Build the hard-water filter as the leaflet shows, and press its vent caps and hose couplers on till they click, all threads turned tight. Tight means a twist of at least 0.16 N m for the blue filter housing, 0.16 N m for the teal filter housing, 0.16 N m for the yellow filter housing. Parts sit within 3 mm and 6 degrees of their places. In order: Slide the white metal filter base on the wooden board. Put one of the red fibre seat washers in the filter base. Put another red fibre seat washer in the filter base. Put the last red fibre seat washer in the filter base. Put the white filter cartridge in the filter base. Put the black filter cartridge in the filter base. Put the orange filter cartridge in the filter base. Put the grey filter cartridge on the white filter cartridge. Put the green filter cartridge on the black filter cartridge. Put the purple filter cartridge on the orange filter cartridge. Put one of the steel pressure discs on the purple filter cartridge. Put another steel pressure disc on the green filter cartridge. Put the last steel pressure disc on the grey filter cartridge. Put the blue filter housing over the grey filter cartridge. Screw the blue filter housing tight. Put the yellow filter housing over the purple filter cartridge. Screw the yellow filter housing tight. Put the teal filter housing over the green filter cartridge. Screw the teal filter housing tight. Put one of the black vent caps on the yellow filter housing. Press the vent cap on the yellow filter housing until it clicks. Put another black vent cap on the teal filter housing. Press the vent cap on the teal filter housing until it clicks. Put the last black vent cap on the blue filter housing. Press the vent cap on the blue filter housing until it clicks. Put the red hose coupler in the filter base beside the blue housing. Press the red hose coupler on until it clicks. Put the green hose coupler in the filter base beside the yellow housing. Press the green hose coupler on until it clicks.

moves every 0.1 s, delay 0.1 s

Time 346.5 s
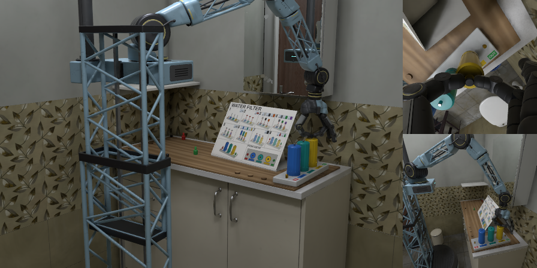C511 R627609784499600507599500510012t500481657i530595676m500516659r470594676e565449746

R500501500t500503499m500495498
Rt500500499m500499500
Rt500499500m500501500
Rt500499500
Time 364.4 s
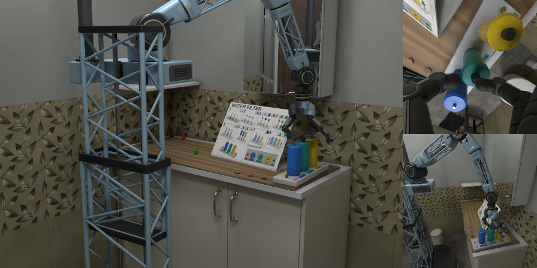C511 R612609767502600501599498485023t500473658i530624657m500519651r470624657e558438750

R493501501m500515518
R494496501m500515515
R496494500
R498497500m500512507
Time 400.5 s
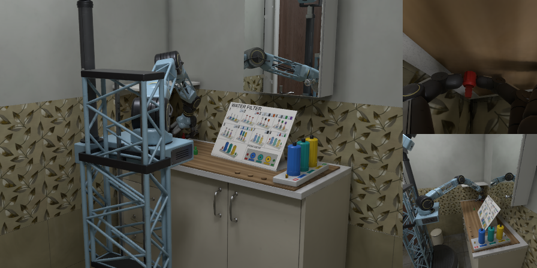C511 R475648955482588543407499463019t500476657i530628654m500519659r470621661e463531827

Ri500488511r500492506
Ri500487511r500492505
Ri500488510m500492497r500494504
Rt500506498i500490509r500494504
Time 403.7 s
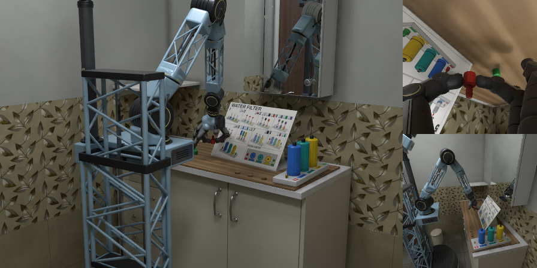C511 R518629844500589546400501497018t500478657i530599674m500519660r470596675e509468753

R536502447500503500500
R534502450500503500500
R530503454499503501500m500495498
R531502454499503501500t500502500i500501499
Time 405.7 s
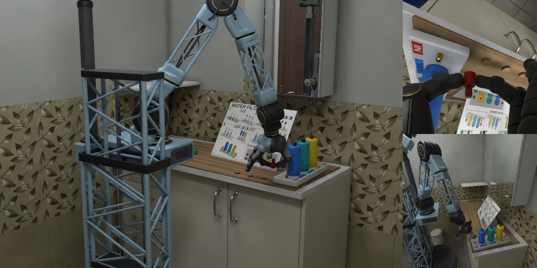C511 R581632742513588545405499530018t500477658i530603672m500519660r470603673e522466711

R523510489500502499500r500499500
R512506497
Ri500499501
R500499500i500499500
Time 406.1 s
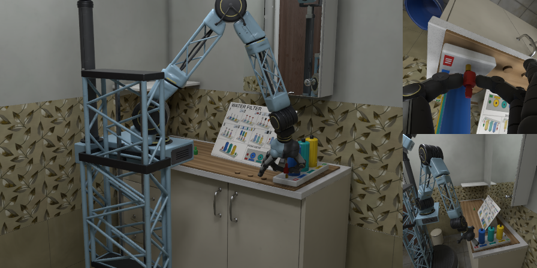C511 R591636736515588545405499532018t500477658i530603672m500518660r470601673e529471708

hold
Rr500501500
R501502502t500502499i500501500
R501504503
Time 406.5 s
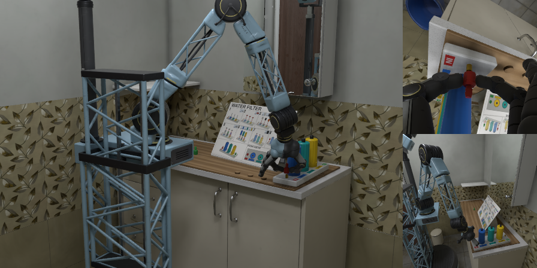C511 R591635736515588544405500533018t500477658i530601673m500518660r470602673e528471708

R501505502
R501505501
R500506500
R500506500
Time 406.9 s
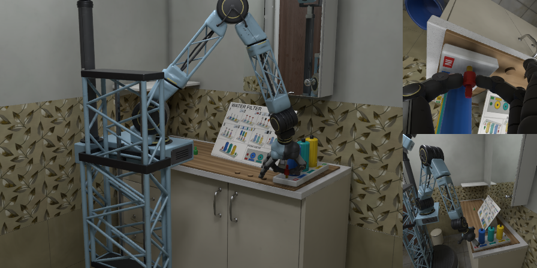C511 R592638737515588544405500533018t500477658i530602673m500518660r470603673e530473708

R500506500
R500506500
hold
hold
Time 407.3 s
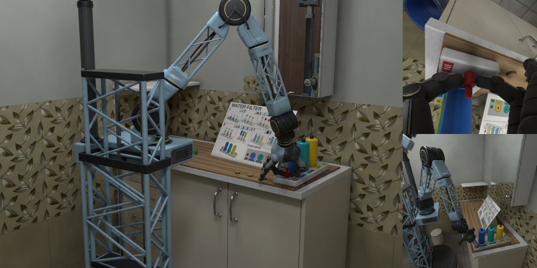C511 R592640737515588544405500533018t500477658i530602673m500518660r470603673e532474708

hold
R500500500m500497498
R500501500t500501500m500499500
Rt500499500m500501500
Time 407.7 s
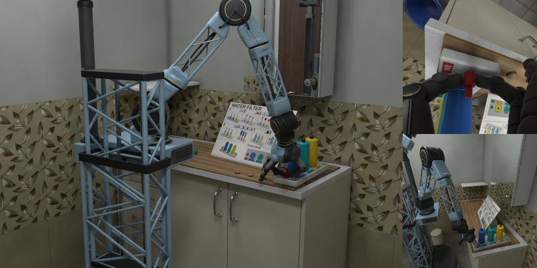C511 R592640737515588544405500533018t500477658i530602673m500519660r470603673e533474708

hold
Rt500498500m500501500
hold
Rt500496500m500503500
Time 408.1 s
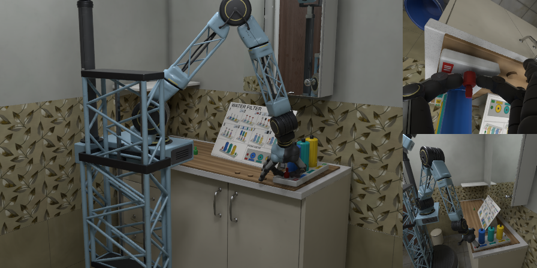C511 R592641737515588544405500533021t500476658i530602673m500520660r470603673e533474708

Rt500493500i500508495m500508500r500508495
Ri500515490r500515490
Rt500496500i500516489r500516489
Ri500513490r500513490
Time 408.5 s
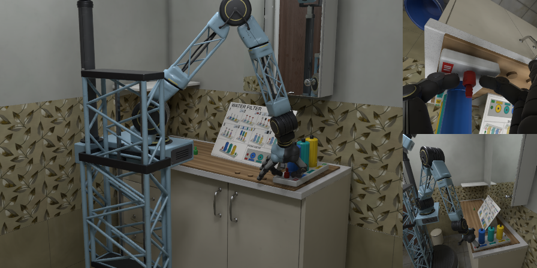C511 R592641737515588544405500533034t500470658i530612667m500527660r470613666e533475708

R500498500i500509493m500501500r500508493
R500490500r500505496
R500481500r500503497
R500476500i500501499
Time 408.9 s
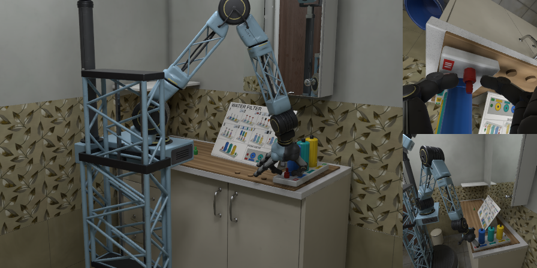C511 R592638737515588545406500533036t500469658i530624658m500528660r470624658e531473708

R502476499
R510485497
R517495494r500503497
R514505496r500503497
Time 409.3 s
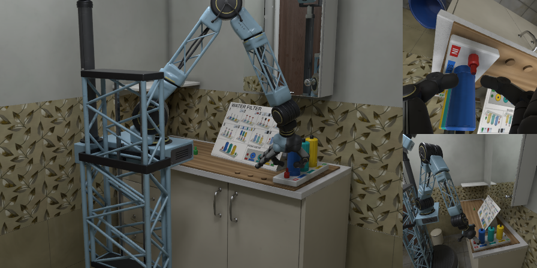C511 R594630736515588544406500533036t500469658i530624657m500528660r470619662e525469711

R506509498r500503497
R499510500r500506494
R499512500
R500515500m500503504
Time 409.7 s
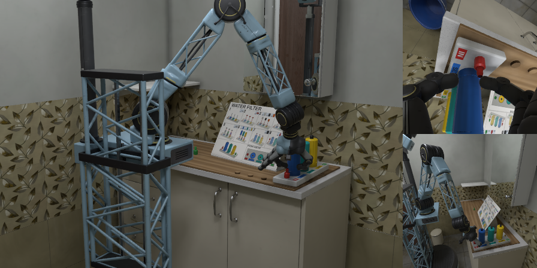C511 R596632736515588545405499532034t500469658i530624657m500526656r470618663e528471711

R500517499m500504506
R500519499m500506509e512510491
R500521498m500508512
R501520498m500510515
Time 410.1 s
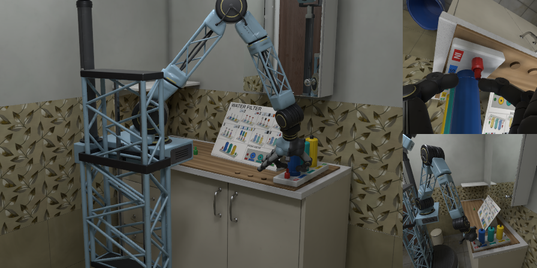C511 R596634736514588545406498533031t500469658i530624657m500523650r470619662e530472711

Rm500512518
R503516501m500515520
R504514502m500516521
R505506503
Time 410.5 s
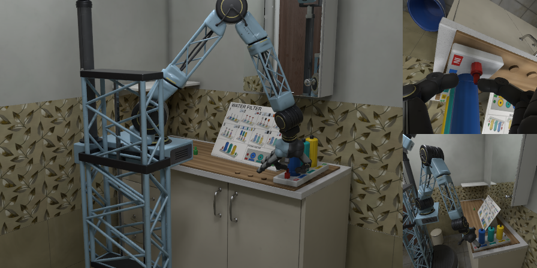C511 R595635734514589544406499533030t500469658i530624657m500522650r470619662e530473709

R506498504m500516519
R506493505m500516516
R506490507
R503493508m500513508
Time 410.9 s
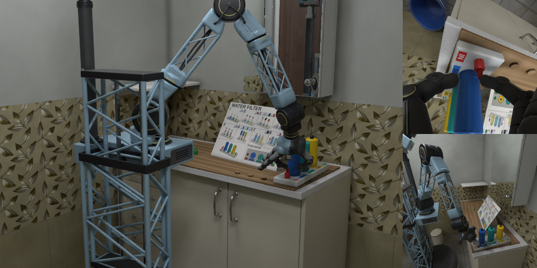C511 R597631734514588545405499532038t500469658i530624657m500531665r470619662e528471710

Rm500498496
R500498499m500491492
Rm500491492
R500500500
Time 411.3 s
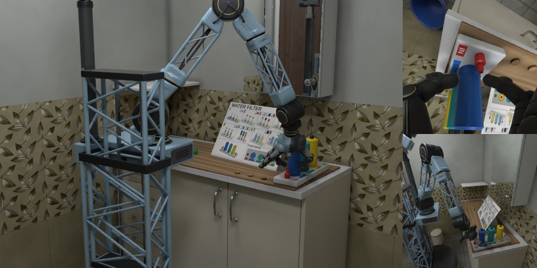C511 R597629735515588544405500533040t500469658i530624657m500532663r470619662e527470711

Rm500498498
R500500499
R500501499
hold
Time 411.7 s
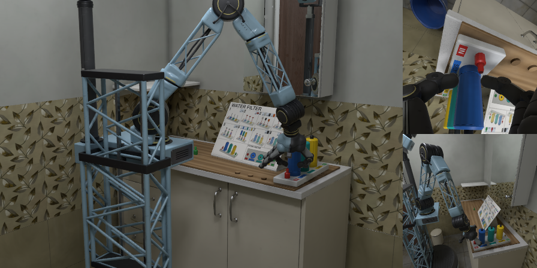C511 R597629735515588544405500533037t500469658i530624657m500529660r470619662e526470711

hold
hold
R495493500
R490487500
R488485500
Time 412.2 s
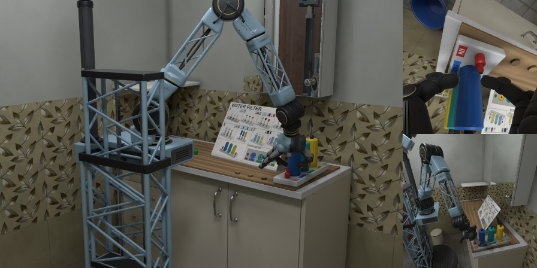C511 R597629735515588544405500533037t500469658i530624657m500529660r470619662e526469711

R489488500
R495493500
hold
hold
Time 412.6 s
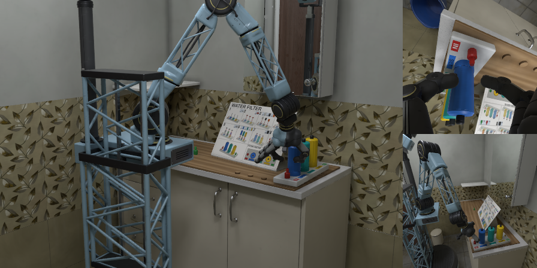C511 R593624735516588544406500533037t500469658i530624657m500529660r470619662e520465711

hold
Rr500505496
Rt500493508m500507507
Rt500477517m500526517r500505496
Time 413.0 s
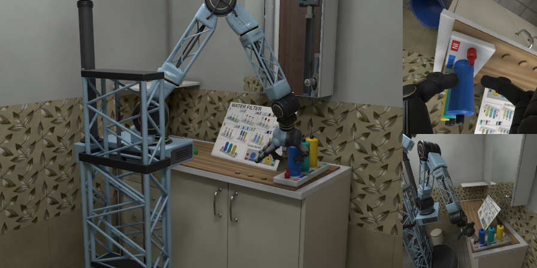C511 R593624735515588544405500533037t500469658i530624657m500529660r470619662e520465711

Rt500457519m500547518
Rt500449510m500551509r500502498
Rt500465503
Rt500477497m500516498
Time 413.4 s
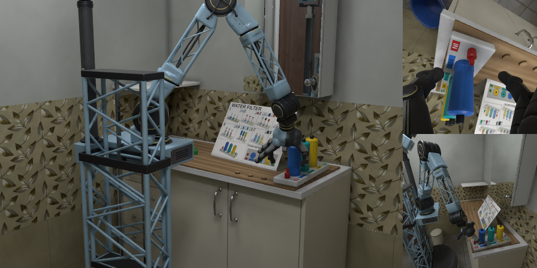C511 R593624735515588544405500533121t500430679i530624657m500574680r470624658e520465711

hold
hold
R496494499500501500500t500500499m500498500
R493486498501503499500t500505500m500495500
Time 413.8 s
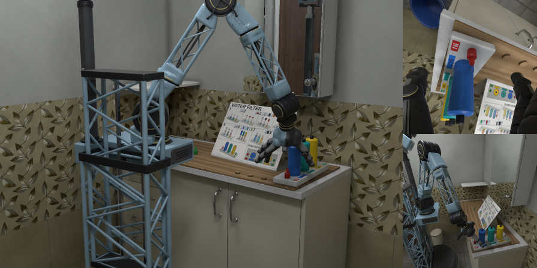C511 R593624735515588544405500533152t500408676i530624657m500591678r470624657e520465711

R490474498501506498500t500508500m500492500
R490466499501508497500t500510500m500491500
R491461507502508497500t500510500m500490500
R494461516502507496500t500509500m500490500
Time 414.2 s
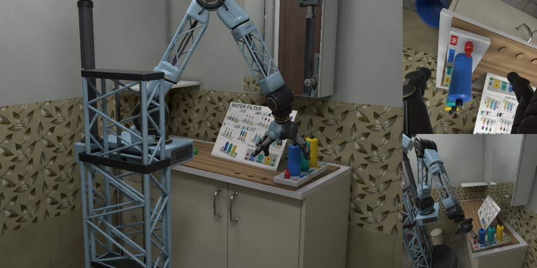C511 R589614734521587544408502540142t500416676i530624657m500581679r470624657e508459711

R497465526502506496500t500507499m500490499
R498470532502506497500t500506499m500490499
R497476537503506498500t500506500m500490500
R496480540504506498500t500507500m500490500
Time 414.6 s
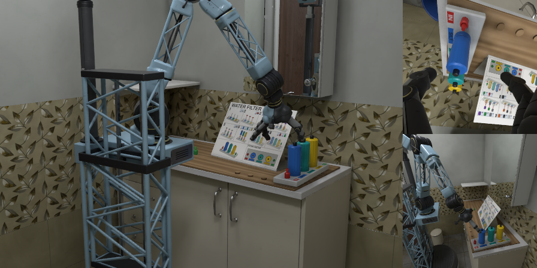C511 R588599744530585544413505549119t500426676i530624657m500568678r470624657e492452713

R493484542504506499500t500508500m500489500
R491487542504506500500t500509500m500488500
R488490542504506500500t500509500m500488500
R487491542505507501500t500509500m500488500
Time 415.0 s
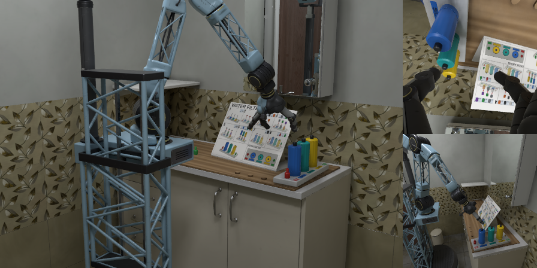C511 R585591761535582545418503558098t500434676i530624657m500555678r470624657e483450716

R485493542505508501500t500509500m500489500
R483494542504508501500t500509500m500489500
R481495541504508502500t500509500m500489500
R479496540504508502500t500509500m500488500
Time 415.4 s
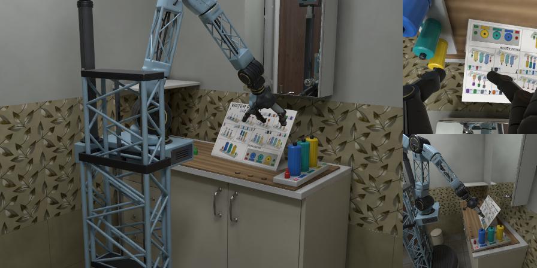C511 R579588780540579546426499567075t500443676i530624657m500541678r470624657e478449718

R478497540504508502500t500510500m500488500
R478498539503509502500t500511500m500489500
R476499538503509503500t500512500m500495500
R475500538503509503500t500512500m500496500
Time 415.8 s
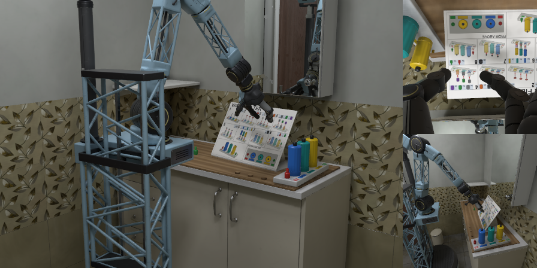C511 R570587797543578545435492576050t500454676i530624657m500527678r470624657e474449721

R474500537503509503500t500512500
R473500537502509504500t500512500e502501507
R472501536501510504500t500502499m500497499e505502508
R472503535501510505500t500504499i500497503m500492498r500496503
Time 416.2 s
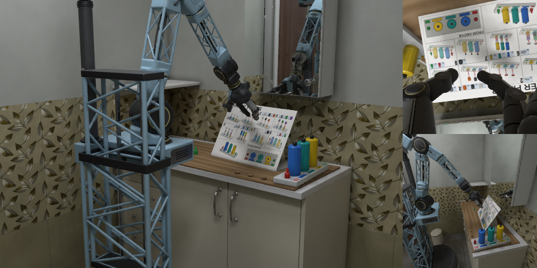C511 R559587813545579541447486584033t500468676i530624657m500524678r470624657e474449725

R470504535500510505500t500503500i500501500m500501500r500500499
R470505534500510506500t500505500m500503501r500501499
R470505533499511506500t500499500i500501499m500503501
R469506533499511507500t500503499i500499501m500495499r500499501
